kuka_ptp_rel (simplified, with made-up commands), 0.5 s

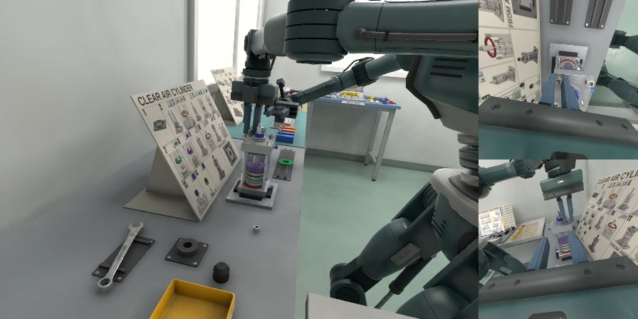R joints 39 70 -66 85 -6 70 -117, 424 -256 966, 12 99 -1, 99 -12 0, 34. L joints 88 -5 -93 66 -92 87 -29, 475 -94 952, 1 1 -100, -99 17 -1, 12. Torso joints 416. Base. Camera 376 608 1143, 16 -92 -37, -98 -20 7

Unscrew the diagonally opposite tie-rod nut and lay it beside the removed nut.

L: PTP_REL {A1 -0.30, A2 0.07, A3 0.49, A4 0.03, A5 -0.39, A6 0.30, A7 60.11}
L: GRIP(0.1)
